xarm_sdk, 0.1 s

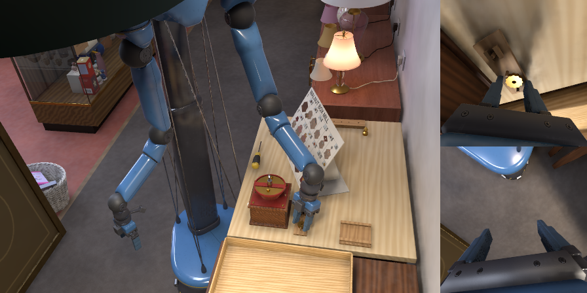R 132 -449 702, 0 0 -100, 98 22 0, 94. L 577 98 826, 3 -26 -96, 100 9 0, 43. Base. Camera 1444 -656 2111, -70 37 -61, 53 84 -10
right.set_servo_cartesian([131.9, -449.0, 701.6, -180.0, 0.2, 102.7])
right.set_gripper_position(850)
left.set_servo_cartesian([577.0, 98.0, 825.9, 179.9, 15.3, 95.4])
left.set_gripper_position(392)
base.move(0.0, 0.0, 0.0)

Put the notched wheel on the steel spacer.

right.set_servo_cartesian([131.7, -448.9, 701.6, -180.0, 0.2, 102.7])
left.set_servo_cartesian([577.0, 98.0, 825.9, 179.9, 15.2, 95.4])
left.set_gripper_position(30)
